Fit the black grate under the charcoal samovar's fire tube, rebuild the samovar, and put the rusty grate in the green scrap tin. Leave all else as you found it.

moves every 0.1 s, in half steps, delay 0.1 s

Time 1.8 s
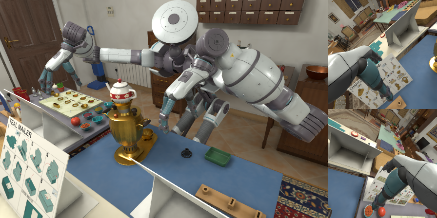C529 R378581465500600499424500435119t521486652i530630654m506630655e374573586 L510584391500600500576500565119t521514652i530370654m506370654e622597400

hold
R500496500 L500498500
R500488500e500508492 L500490500e507484502
R500478502e501510485 L500478500e512466505
R502470501e503500485 L502468501e514456507
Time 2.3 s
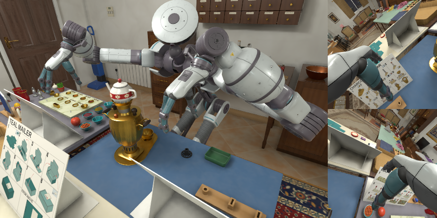C529 R378579465500600499424500435119t521486652i530630654m506630655e374573585 L510583391500600500576500565119t521514652i530370654m506370654e622596400

R502462501e505490486 L502462501e508456506
R500454500e505482486 L500454502e503454503
R500446498e506474484 L500446500e496454499
R500444498500500502500e506472484 L500444500e491456498
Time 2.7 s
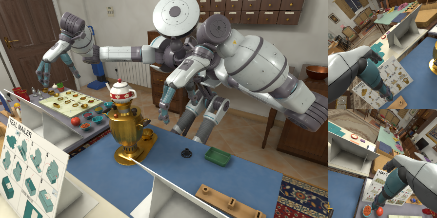C529 R378570465500600499424500435119t521486652i530630654m506630655e375571582 L510574391500600500576500565119t521514652i530370654m506370654e624586401

R502446500e505470488 L500446500e493458498
R500454500e506468492 L500454500e496460501
R500452500500500500500e506466492 L500452500499500502500e496460501
R500452500e506466492 L498452500e498460500
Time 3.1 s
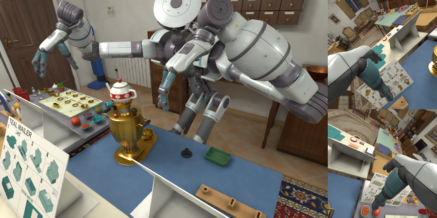C529 R378559465499600499424499435119t521486652i530630654m506630655e376565579 L510563391500600500576500565119t521514652i530370654m506370654e622577400

R500456500e505466495 L500456500e499458502
R500458500e505466495 L500456500e496460501
R500452500e507464494 L500454500e496458499
R500452500e505464495 L500454500e498458500
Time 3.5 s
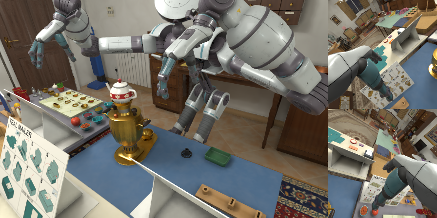C529 R378549465500600499424499435119t521486652i530630654m506630655e377558578 L510553391499600500576501565119t521514652i530370654m506370654e621569400

R500462500e505470497 L500462500e498464500
R500464500e505472497 L500464500e498466500
R500462500e506470499 L500464500e500466502
R502460500e507468496 L500458500e499462502
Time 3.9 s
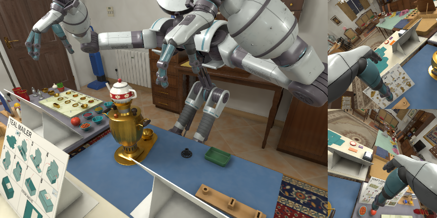C529 R378540465500600499424499435119t521486652i530630654m506630655e378551577 L510545391499600500576501565119t521514652i530370654m506370654e621561400

R502454500499500502500e508462498 L500454500e499458502
R502452500e508460500 L502454500e501454504
R500456502e510462500 L502458501e501456504
R500454502e510460498 L500454502e501454506
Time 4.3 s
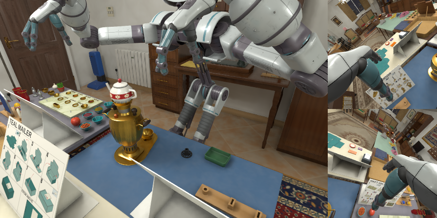C529 R379531465499600498424498435119t521486652i530630654m506630655e380543576 L510535391500600500576501565119t521514652i530370654m506370654e620553401

R500456500e512460499 L500456500e503454505
R500456500e512460499 L500456500e504456507
R500458500e515462501 L500458500e504456507
R500456500e516462500 L500456500e504454507
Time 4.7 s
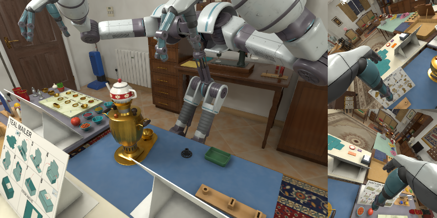C529 R379522465499600498424498435119t521486652i530630654m506630655e382535576 L510526392499600500576501565119t521514652i530370654m506370654e621544402

R500464500e518466500 L500462500e504458509
R500474498e519470504 L500472498e509460512
R498488499501500498500e519480504 L498484499e511466512
R497498497e516498496 L498494499501500498500e504482507
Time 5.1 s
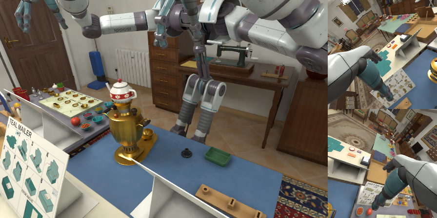C529 R378515465499600499424498435119t521486652i530630654m506630655e386528576 L510519391499600500576501565119t521514652i530370654m506370654e622535404

R497506497e508510492 L497504497e499496502
R497506497 Le498504499
hold
hold
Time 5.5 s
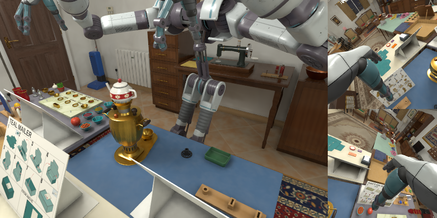C529 R378517465500600499424500435119t521486652i530630654m506630655e388529575 L510520391501600501576499565119t521514652i530370654m506370654e622533405

R503492503
B498500501
B489500507
B474499516
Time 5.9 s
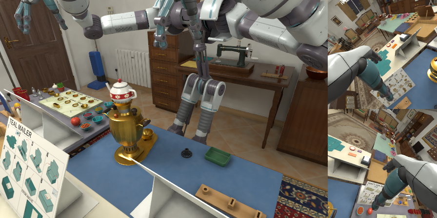C529 R378516465500600499424499435119t521486652i530630654m506630655e388528575 L510519391501600500576499565119t521514652i530370654m506370654e622533405

B459498526
B447497532
B441497536
B442497535
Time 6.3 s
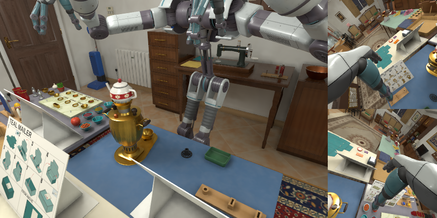C529 R399516464500600499429500429119t521486652i530630654m506630655e398528575 L536519401501600501571499571119t521514652i530370654m506370654e642533420

B449498531
B462498524
B477499515
hold
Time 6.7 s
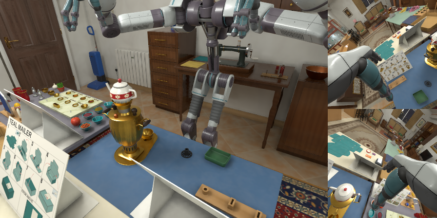C529 R423515468499600499436499424119t521486652i530630654m506630655e413528577 L565519416500600500565500576119t521514652i530370654m506370654e671533445

hold
hold
hold
hold
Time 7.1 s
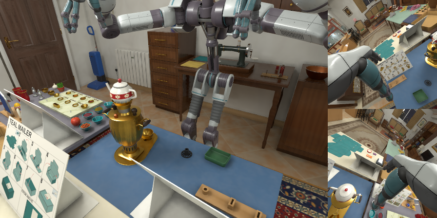C529 R422517466500600499436500423119t521486652i530630654m506630655e414528577 L564520415501600501564499576119t521514652i530370654m506370654e673533447

hold
hold
hold
hold
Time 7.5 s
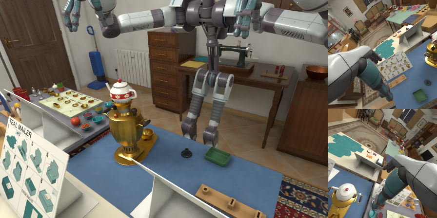C529 R423515467500600499436499423119t521486652i530630654m506630655e414528577 L565519416500600500564500576119t521514652i530370654m506370654e673532447

hold
R500500500 L500500500 E499500
E485494
E458482
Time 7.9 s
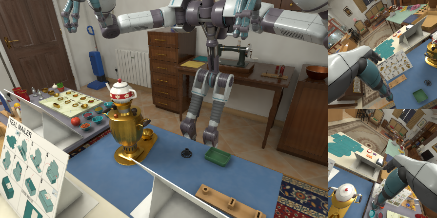C529 R422516466500600499436499423119t521486652i530630654m506630655e414528577 L565519415500600500564499576119t521514652i530370654m506370654e673533447

E424467
E400456
E394454
E411461
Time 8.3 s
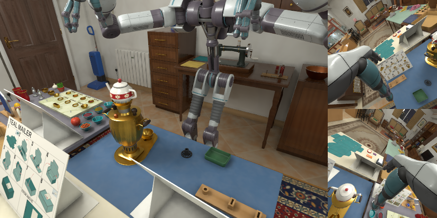C529 R423516466500600499436499423119t521486652i530630654m506630655e414528577 L565519415500600500564499576119t521514652i530370654m506370654e673533447

E443475
hold
hold
hold
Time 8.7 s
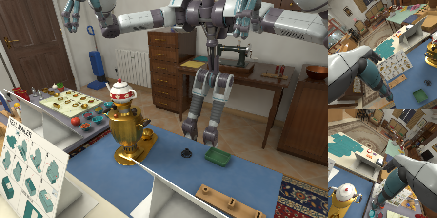C529 R423516466500600499436499423119t521486652i530630654m506630655e414528577 L565519415500600500564499576119t521514652i530370654m506370654e673533447

hold
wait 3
Lt500505498i500494497m500497498
Lt497515493i500484491m500488493
Lt501523486i500477485m500481488
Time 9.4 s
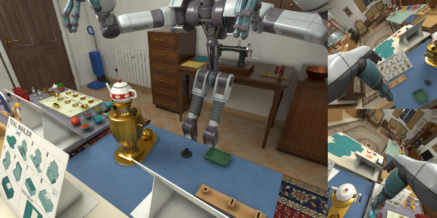C529 R423516466500600499436499423119t521486652i530630654m506630655e414528577 L565519415500600500564499576119t521515651i530369653m506369654e673533447

Lt500523483i500474480m500480485
Lt502516486i500486486m500482484
Lt500508491i500493491
Lt497503496i500498497m500493494
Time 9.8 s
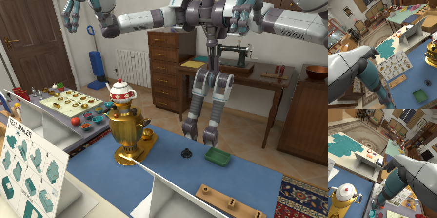C529 R423516466500600499436499423119t521486652i530630654m506630655e414528577 L565519415500600500564499576119t521541634i530342633m506346637e673533447

Lt499501498
L498500501t500498501i500502502m500502502
L494502502500498500500t502494505i500506506m500506506
L484506505500496500500t501491509i500509508m500509509
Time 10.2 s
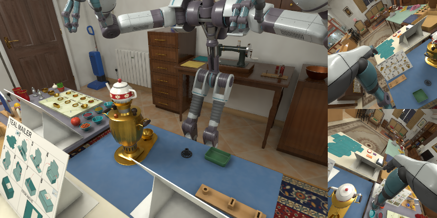C529 R423516466500600499436499423119t521486652i530630654m506630655e414528577 L565519415500600500564499577119t520544630i530341631m506340632e673533447

L462514513500494500500t501489509i500510509m500511509
L441522521500494500500t500489509i500511509m500511509e444518471
L419530528500494500500t500490506i500511508m500511508e439508468
L406534531500494500500t500494504i500511508m500510507e431502466
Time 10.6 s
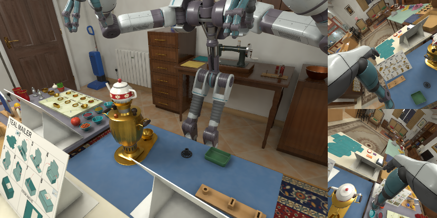C529 R423516466500600499436499423119t521486652i530630654m506630655e414528577 L558522418500600501561499579119t522532641i530352642m506353643e666535444

L402534532500494500500t500496502i500504503m500505503e431496466
L403536534500496500500t500498502i500504503m500503503e422504468
L406536534498496501500t500497502m500501501e424500471
L405536533t500499501i500504502m500502501e422500475
